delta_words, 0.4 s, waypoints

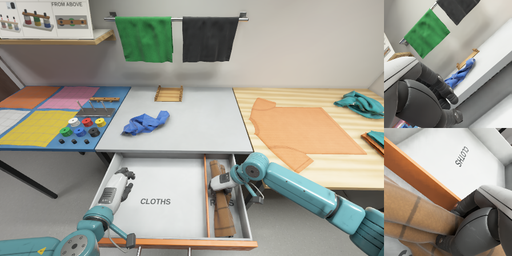R 116 613 237, 12 99 -1, -99 12 12, 3, tips 15 41 122, 21 59 125, 4 58 123. L -208 484 227, 0 82 58, -1 58 -82, 10, tips 15 -35 125, 21 -59 125, 4 -60 125. Base. Head 0 45. Camera 1291, 0 71 71, 100 0 0

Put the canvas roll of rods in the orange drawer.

R right 2 down 4 ccw 1 close 3t501507498i500492498m500499500 L right 0 open 1t500500500i501500500m500500500 E500500
